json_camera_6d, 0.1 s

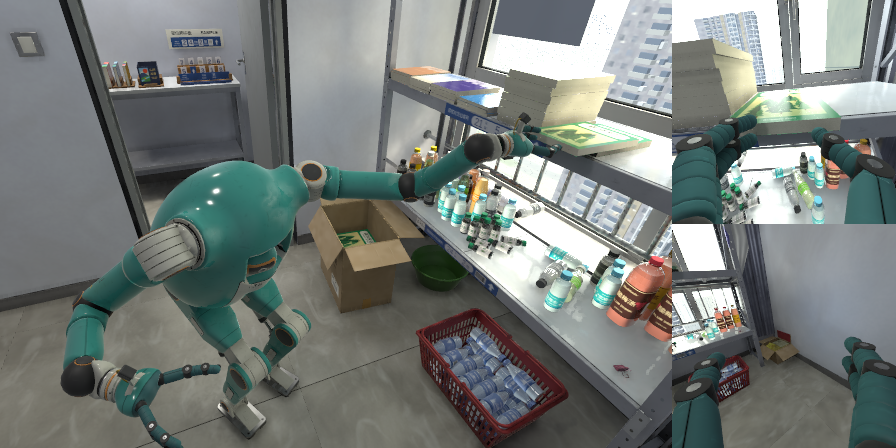R -267 341 691, 98 18 -11, -20 60 -78, 126, tips 0 -75 146, 12 74 147, -12 74 147. L 569 -227 996, 91 -17 37, 39 63 -67, 60, tips 0 39 145, 12 -37 147, -12 -38 147. Base. Camera 1459, 2 -84 -54
{"right": {"position": [-0.267, 0.341, 0.691], "rotation": [0.073, -0.780, -0.621, -0.200, 0.599, -0.775], "gripper": 0.126, "thumb": [0.000, -0.075, 0.146], "index": [0.012, 0.074, 0.147], "middle": [-0.012, 0.074, 0.147]}, "left": {"position": [0.569, -0.227, 0.996], "rotation": [0.121, -0.761, -0.637, 0.391, 0.627, -0.674], "gripper": 0.060, "thumb": [0.000, 0.039, 0.145], "index": [0.012, -0.037, 0.147], "middle": [-0.012, -0.038, 0.147]}, "base": [0.000, 0.000, 0.000]}

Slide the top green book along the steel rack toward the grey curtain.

{"right": {"position": [-0.267, 0.341, 0.691], "rotation": [0.074, -0.780, -0.622, -0.200, 0.599, -0.775], "gripper": 0.126, "thumb": [0.000, -0.075, 0.146], "index": [0.012, 0.074, 0.147], "middle": [-0.012, 0.074, 0.147]}, "left": {"position": [0.588, -0.232, 1.003], "rotation": [0.123, -0.759, -0.640, 0.389, 0.630, -0.672], "gripper": 0.060, "thumb": [0.000, 0.040, 0.146], "index": [0.012, -0.038, 0.147], "middle": [-0.012, -0.038, 0.147]}, "base": [0.000, 0.000, 0.000]}
